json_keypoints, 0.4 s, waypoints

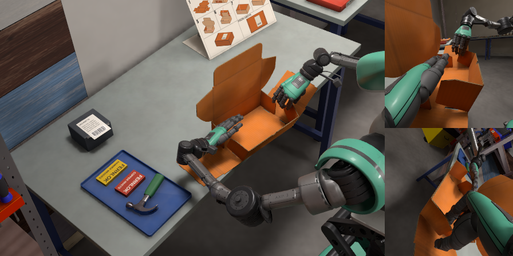R 511 -124 857, 29 6 -95, 2 100 6, 34, tips 16 -1 124, 20 46 124, 4 50 125, -12 51 122, -28 81 109. L 535 124 827, -39 -57 -72, -40 81 -43, 30, tips 55 -104 74, 27 -143 97, 4 -154 102, -18 -145 97, -39 -122 86. Base. Camera -291 1026 2140, 54 -46 -70, -70 -72 -6
{"right": {"points": [476.0, -131.0, 971.3, 510.6, -151.2, 855.0, 511.6, -97.5, 858.5], "thumb": [15.5, -0.7, 124.2], "index": [20.3, 45.9, 124.0], "middle": [4.2, 50.4, 125.3], "ring": [-12.1, 50.7, 122.0], "little": [-27.6, 81.4, 109.1]}, "left": {"points": [582.5, 193.3, 913.5, 525.6, 144.5, 816.5, 545.3, 104.1, 838.0], "thumb": [55.3, -103.7, 74.2], "index": [26.6, -143.3, 97.0], "middle": [4.3, -153.7, 101.7], "ring": [-18.2, -145.3, 97.1], "little": [-39.1, -121.7, 86.1]}, "base": [0.0, 0.0, 0.000]}

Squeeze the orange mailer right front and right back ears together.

{"right": {"points": [477.2, -130.8, 970.6, 511.6, -147.0, 854.6, 512.6, -101.3, 857.5], "thumb": [14.8, 9.5, 124.4], "index": [20.6, 50.6, 125.0], "middle": [4.2, 50.3, 125.3], "ring": [-12.1, 50.6, 122.0], "little": [-27.7, 72.0, 109.0]}, "left": {"points": [583.7, 193.3, 903.3, 522.3, 145.1, 808.7, 543.2, 104.3, 829.3], "thumb": [55.2, -103.8, 75.0], "index": [26.7, -144.0, 96.2], "middle": [4.6, -153.9, 101.4], "ring": [-18.3, -145.5, 96.8], "little": [-41.7, -119.0, 88.8]}, "base": [0.1, 0.1, 0.000]}
